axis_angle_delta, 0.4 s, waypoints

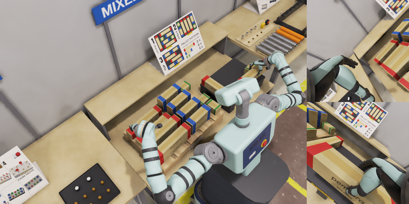R 342 -581 241, 1 21 -98, 100 -2 0, 51, tips 13 8 105, 18 72 105, 3 72 105. L 396 398 496, 0 0 -100, -100 0 0, 81, tips 13 10 103, 18 -89 104, 3 -90 105. Base. Camera -234 722 1674, 50 -35 -80, -67 -74 -9

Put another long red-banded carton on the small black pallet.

right position: 0.0 0.1 -3.7; rotation: 0.16 0.47 0.87 1.2; gripper: 3.7; thumb: 0.4 4.3 -1.5; index: -0.1 -2.9 -0.7; middle: 0.1 -1.7 -0.4
left position: 0.0 0.0 0.0; rotation: -0.96 0.27 0.04 0.1
base: 0.0 0.0 0.0
